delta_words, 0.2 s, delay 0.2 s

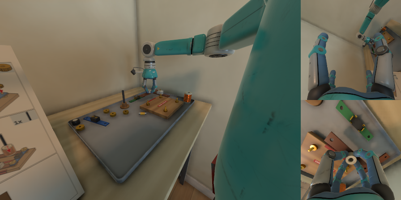R -4 187 554, -1 100 1, 65 0 76, 20, tips 0 -17 122, 17 0 122, 0 16 122, -15 0 122. L -193 -175 86, 38 7 92, 88 29 -38, 126, tips 0 73 123, 73 0 123, 0 -73 123, -73 0 123. Base. Head -51 24. Camera 250, 0 41 91, 100 0 0

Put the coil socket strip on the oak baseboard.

R right 61 up 21 near 67 ccw 2 close 15t500514493i478500487m500480489r518500489 L right 0 tipaway 0 B500500500 E501500
